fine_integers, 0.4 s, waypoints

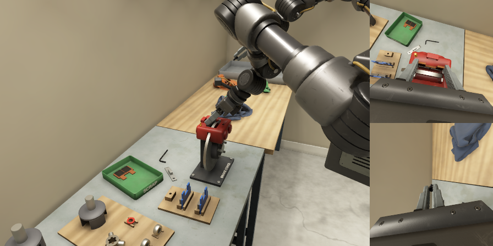R 675 -196 411, 75 5 -66, -56 -47 -68, 11. L 574 81 242, 61 25 -75, 38 -92 0, 63. Base. Camera -22 751 687, 66 -59 -46, -68 -74 -3
67451,-19625,41117,-21677,12594,-9368,1053,57410,8117,24165,-27643,-5459,-10367,6346,0,0,0

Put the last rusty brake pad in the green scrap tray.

67434,-19665,41115,-21677,12592,-9375,0,57433,8095,25248,-27743,-5386,-10460,5349,4,0,-6
